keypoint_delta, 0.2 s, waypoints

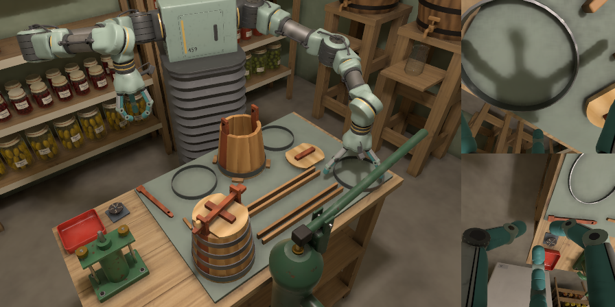R -322 597 911, 0 100 -1, 37 -1 -93, 34, tips 0 -25 146, 21 13 147, -21 13 146. L 381 811 872, 0 100 0, -94 0 -35, 142, tips 0 99 136, 86 -50 136, -86 -50 136. Base. Camera 856, -3 65 76, 100 4 0

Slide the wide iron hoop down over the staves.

R499500500502500495499500504t500499500i500499500m500500500 L502499500t500500499i500500500m500500500 B500500499
